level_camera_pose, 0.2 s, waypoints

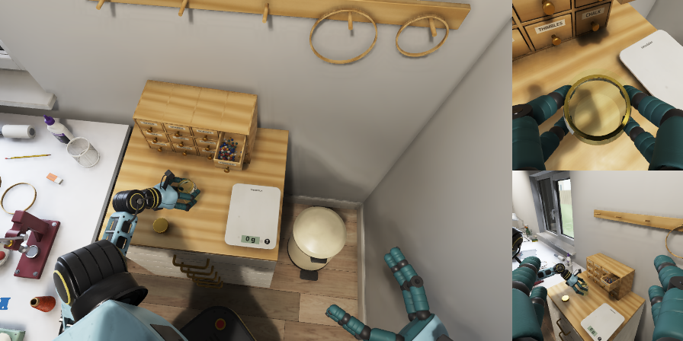R 170 561 71, -63 7 78, 78 -4 63, 112, tips 19 -66 131, 19 66 131, -19 66 131, -19 -66 131. L -220 1038 423, 56 70 43, 71 -15 -69, 43, tips 19 29 130, 19 -30 131, -19 -34 131, -19 33 131. Camera 1136, 0 90 43, 100 0 0
R542640268437507578578496563112t500500500i500500500m500500500r500500500 L445760356556570543571485431043t500500500i500500500m500500500r500500500

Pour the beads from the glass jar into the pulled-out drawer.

L441768356553569550569499428029t500484496i500526492m500527493r500473493
